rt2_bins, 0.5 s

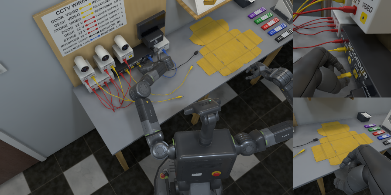R 462 -296 1056, 12 46 -88, 97 -25 0, 14, tips 15 26 125, 15 67 125, 6 43 74, -10 40 66, -21 39 60. L 703 297 840, 60 37 -71, 53 -85 1, 1, tips 16 -35 124, 16 -57 125, 6 -45 63, -10 -43 56, -22 -42 51. Base. Camera -243 272 2246, 45 0 -89, -6 -100 -3

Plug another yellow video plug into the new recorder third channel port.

0 128 128 128 128 128 128 219 128 128 128 128 128 128 128 128 128 128 128 128 128 128 128 130 129 128 128 128 128 255 129 125 127 129 132 126 128 128 128 128 128 128 128 128 128 128 128 128
